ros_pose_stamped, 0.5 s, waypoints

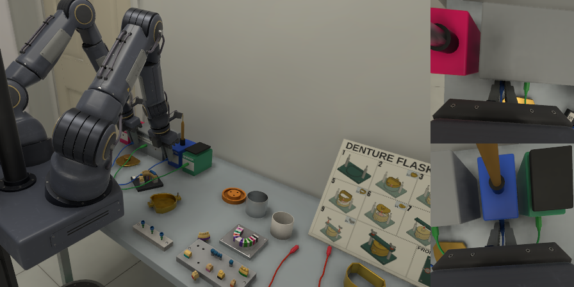R 491 -30 53, 28 0 -96, 0 -100 0, 10. L 496 178 54, 28 0 -96, -1 -100 0, 10. Base. Camera -315 -853 647, 73 54 -42, 62 -79 5
right_pose: {position: {x: 0.4910, y: -0.0299, z: 0.0534}, orientation: {x: 0.990, y: -0.002, z: 0.140, w: 0.002}}
right_gripper: {position: 0.0097}
left_pose: {position: {x: 0.4962, y: 0.1782, z: 0.0536}, orientation: {x: -0.990, y: 0.006, z: -0.141, w: 0.001}}
left_gripper: {position: 0.0098}
base: {forward: 0.0000, left: 0.0000, turn_left: 0.000}

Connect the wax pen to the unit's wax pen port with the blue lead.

right_pose: {position: {x: 0.5069, y: -0.0306, z: 0.0544}, orientation: {x: 0.987, y: -0.004, z: 0.161, w: 0.003}}
right_gripper: {position: 0.0000}
left_pose: {position: {x: 0.5134, y: 0.1780, z: 0.0555}, orientation: {x: -0.987, y: 0.005, z: -0.162, w: -0.002}}
left_gripper: {position: 0.0002}
base: {forward: -0.0001, left: 0.0000, turn_left: 0.000}
